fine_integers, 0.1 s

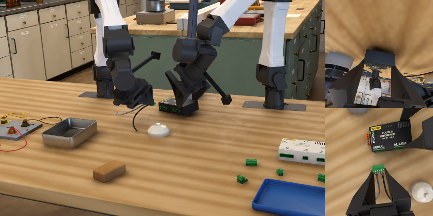R 248 -64 54, -40 17 -90, 36 93 1, 30. L 198 49 38, -30 -57 -76, 90 -44 -3, 70. Camera 1512 430 479, -89 -32 -32, -32 95 -4
24770,-6354,5354,-4939,-26503,-1322,2957,19786,4856,3847,22528,14282,-8437,6954

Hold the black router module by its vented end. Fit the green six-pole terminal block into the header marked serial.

23995,-6409,4423,-4336,-26636,-1140,1957,19662,3844,3313,22442,13779,-8633,5939
